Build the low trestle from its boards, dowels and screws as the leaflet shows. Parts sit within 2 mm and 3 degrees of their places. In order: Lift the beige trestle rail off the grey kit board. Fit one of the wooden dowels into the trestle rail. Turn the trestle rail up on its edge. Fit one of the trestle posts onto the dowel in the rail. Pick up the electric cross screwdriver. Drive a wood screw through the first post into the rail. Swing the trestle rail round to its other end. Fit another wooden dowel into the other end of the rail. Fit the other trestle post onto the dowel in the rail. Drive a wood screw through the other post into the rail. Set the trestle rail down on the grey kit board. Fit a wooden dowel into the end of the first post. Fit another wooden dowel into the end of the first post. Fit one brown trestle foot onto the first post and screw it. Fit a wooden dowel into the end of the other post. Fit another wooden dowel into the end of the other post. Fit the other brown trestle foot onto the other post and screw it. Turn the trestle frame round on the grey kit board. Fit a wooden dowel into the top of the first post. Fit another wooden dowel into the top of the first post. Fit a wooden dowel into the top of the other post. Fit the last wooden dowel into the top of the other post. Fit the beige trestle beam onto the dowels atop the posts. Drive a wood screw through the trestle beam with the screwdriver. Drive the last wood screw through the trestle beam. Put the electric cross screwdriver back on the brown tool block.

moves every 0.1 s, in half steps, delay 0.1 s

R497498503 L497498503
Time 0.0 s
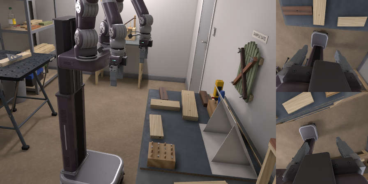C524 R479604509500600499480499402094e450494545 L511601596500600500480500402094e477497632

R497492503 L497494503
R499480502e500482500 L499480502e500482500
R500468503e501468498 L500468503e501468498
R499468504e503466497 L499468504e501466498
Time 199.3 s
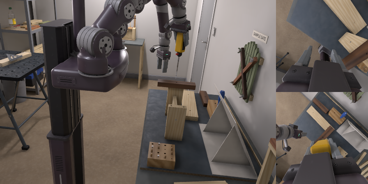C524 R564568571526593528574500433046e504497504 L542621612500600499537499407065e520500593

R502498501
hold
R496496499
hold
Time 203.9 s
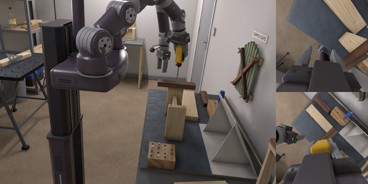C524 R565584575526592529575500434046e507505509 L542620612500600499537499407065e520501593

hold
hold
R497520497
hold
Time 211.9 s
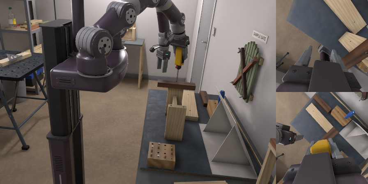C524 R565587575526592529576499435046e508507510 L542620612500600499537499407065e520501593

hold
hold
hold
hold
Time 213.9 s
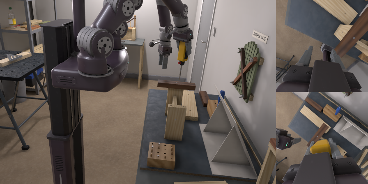C524 R566576556530592526565501424046e504493499 L541609597501600500517500401057e516491583

R507486371497528500500 L492490373499554502494
R507490371499528502500 L489498373497554500500
R504490368499528502500 L488502372497554500494
R501490365498530499500 L486506368497554500500
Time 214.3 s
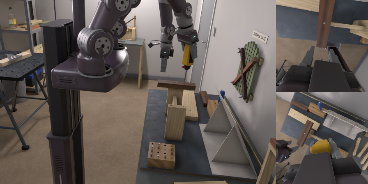C524 R568574529534592520549501413046e501484486 L540608571500600500478500402045e517485566

R501492362498530499500 L486512365498554499494
R503494364499528502500 L486516368498554499500
R504494365499528502500 L487522369497554500494
R506494366497530500500 L489526370497554500500
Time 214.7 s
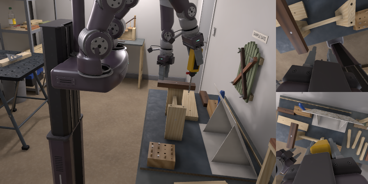C524 R569573501537592513530501405046e497478474 L538610544500600501443500418033e519486548

R504496368498530499500 L489530373497554500494
R504496368498528499500 L488534375497552500500
R502496368499528502500e504490459 L488538375497552500495e498524448
R502496371499528502500e507494477 L488544375498552499500e493550408
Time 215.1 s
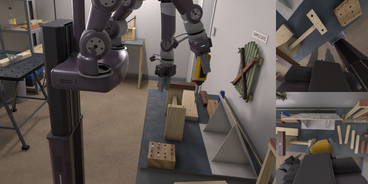C524 R571573473539592505510501401046e495476464 L536617518499600500416500445022e520492528

R503498385498526499500 L487550379498550499500
R504500399498522499500 L487558382497548500500
R501496429498516499500 L489566389497546500500
R499496467 L488574396497544500500
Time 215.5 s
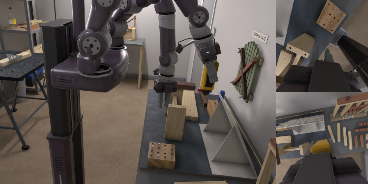C524 R572573450538592498493501400046e496475456 L535628493499600501402500478022e519503509

L487582409496540499500
L487592424496534499500
L491596444497526500500
L494592465498516499500
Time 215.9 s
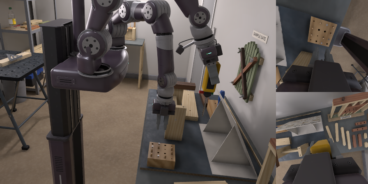C524 R572573448539592497491500400046e496475455 L533646475499600501400499505022e517522495

L495570482498510499500
L495534493
L497508500
hold
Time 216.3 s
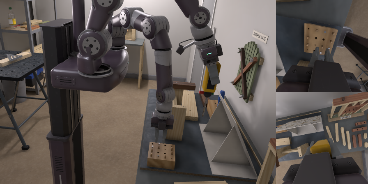C524 R572573448539592497491501400046e496475455 L532657470500600500401500511022e517536490

hold
hold
hold
R500498506 L499500504
R501496508
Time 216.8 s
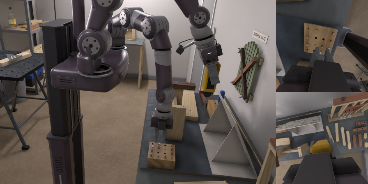C524 R572573448539592497491501400046e496475455 L532658471500600500401500511022e517536490

hold
R496496505
hold
hold
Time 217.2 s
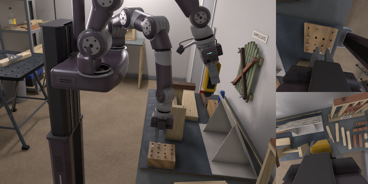C524 R573573449539592497491501400046e497475455 L532658471500600500401500511022e517536490

L497518503
L497538503498500499500
L497538503
L496528502
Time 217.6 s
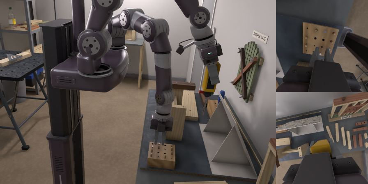C524 R572573448539592497491501400046e497475455 L532662471500600500401500511022e517540490

L497522500
L499518502
L499510502
hold
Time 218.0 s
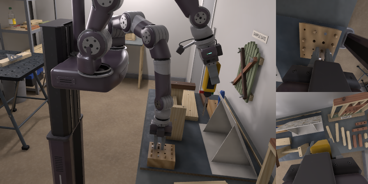C524 R572573448539592497491501400046e497475455 L532667471500600500401500511022e518545490

hold
L497498503500500500478
hold
hold
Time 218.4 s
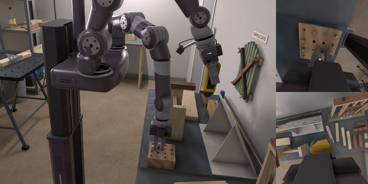C524 R572573448539592497491501400046e497475455 L532668471500600500401500511013e518546490

hold
hold
hold
L499484502
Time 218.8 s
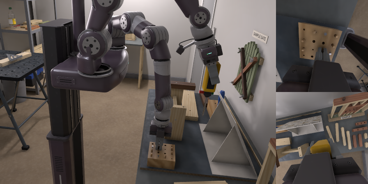C524 R572573448539592497491501400046e497475455 L532668471500600500401500511006e518546490

L500468503
L506444511
L514424520
L529408539
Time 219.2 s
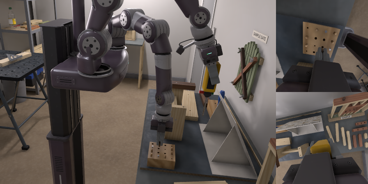C524 R572573448539592497491501400046e497475455 L533660472500600499401500511006e518539490

L542402555
L551402566
L557406572
L559412576
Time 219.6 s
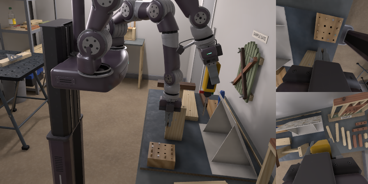C524 R572573448539592497491501400046e497475455 L542640483500600499401500511006e522521500

L560416577
L562422578
L562434578
L552460568
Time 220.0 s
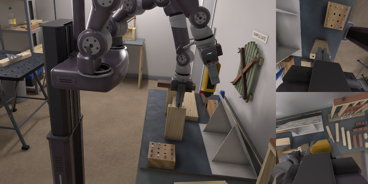C524 R572573448539592497491501400046e497475455 L555623499500600499401500511006e526506515

L539488553
L523500534
L513500519501498498500
hold
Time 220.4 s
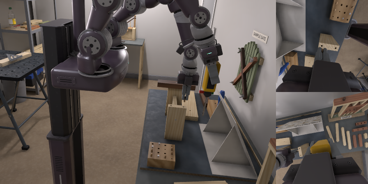C524 R573573449539592497491500400046e497475455 L562620509500600499401500511006e530504524

hold
L499498502
hold
hold
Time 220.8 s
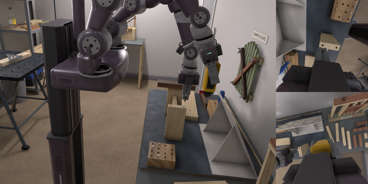C524 R572573449539592497491501400046e496475455 L563620509500600500401500510006e530504524

hold
L494518500
L491536498
L491534498
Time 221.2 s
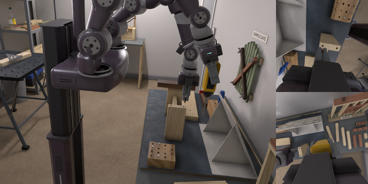C524 R572573449539592497491500400046e497475455 L563623509500600500401500510006e530505524

L496522499
L496514502
L497512503
L499510502
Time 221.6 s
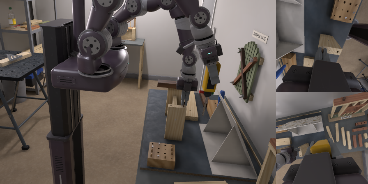C524 R572573449539592497491501400046e497475455 L562628509500600500401500510006e532510522

L496510502
L496508502
hold
hold
hold
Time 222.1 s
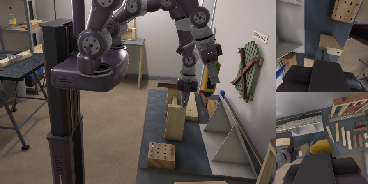C524 R572573449539592497491500400046e497475455 L562629509500600500401500510006e533511522

L496502502
L496500502500500500510
L496500502500500500508
hold
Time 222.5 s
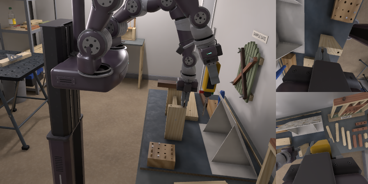C524 R572573449539592497491500400046e497475455 L562629509500600500401500510008e533511522

hold
L496494502
L497480503
L497468503
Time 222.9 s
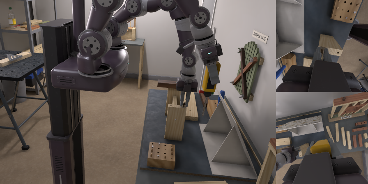C524 R572573449539592497491501400046e496475455 L562629508500600500401500510014e533510522

L499472502
hold
L499496502
hold
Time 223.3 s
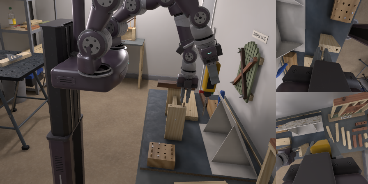C524 R572573449539592497491501400046e497475455 L562624509500600500401500510014e531507523

hold
L497498500500500500486
hold
hold
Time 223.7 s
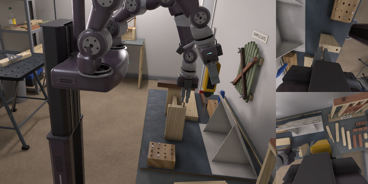C524 R573573449539592497491501400046e497475455 L562624509500600500401500510000e531507523

hold
L497500503
L497506503
L497514503
L499516502
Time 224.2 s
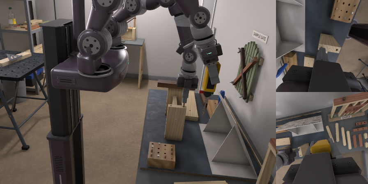C524 R572573449539592497491501400046e497475455 L562625509500600500401500510000e531507523

L496520502
L496526502
L496528502
L496532502
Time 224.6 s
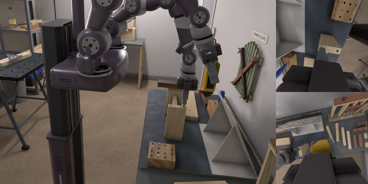C524 R572573449539592497491500400046e497475455 L562627509501600500401501510000e532509523

L496536502
hold
L502500501500500500510
L503500500500500500505
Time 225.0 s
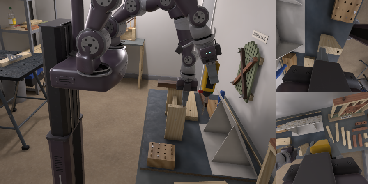C524 R572573449539592497491500400046e497475455 L562628509501600500401501510000e533510522

hold
hold
hold
hold
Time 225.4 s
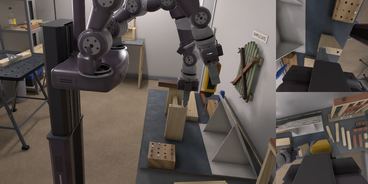C524 R573573449539592497491501400046e497475455 L563628508501600500401501510000e532510522

hold
hold
L496484502499500502500
L488472495500500503507
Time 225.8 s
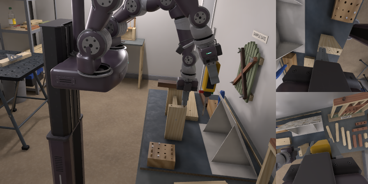C524 R572573449539592497491500400046e497475455 L563628508501600500401501510000e532510522

L482486463
L477512429500502500507
L476544412
L476566409500500500507
